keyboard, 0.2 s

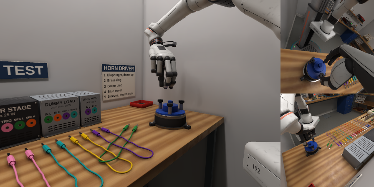R 117 58 728, -1 100 0, 21 0 -98, 59, tips 20 26 176, 34 106 178, 9 107 178, -14 58 87, -31 57 78. Base. Camera 1038, 0 14 99, 100 0 0

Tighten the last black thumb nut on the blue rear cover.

> d22 r13 w1 q14 z30 thumb 1 -11 0 index 0 11 0 middle 0 11 0 ring 0 0 2 little 0 -1 3
